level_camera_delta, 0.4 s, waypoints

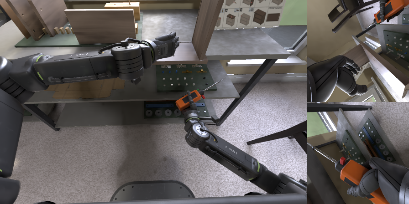R 160 451 392, -18 -42 89, 23 86 45, 25, tips 13 11 105, 17 55 106, 4 43 100, -11 41 96, -24 48 90. L 33 233 435, -3 21 98, -100 0 -3, 40, tips 13 -14 104, 18 -66 106, 3 -66 105, -10 -66 102, -23 -68 92. Base. Head -2 52. Camera 1060, 0 79 61, 100 0 0

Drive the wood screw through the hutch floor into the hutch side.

R508540547525501444485t497523498i500484496m500489493r502492495l503493497 L500500500500500500501t500500500i500500499m500500500r500500500l500500500 B500500500 E499500
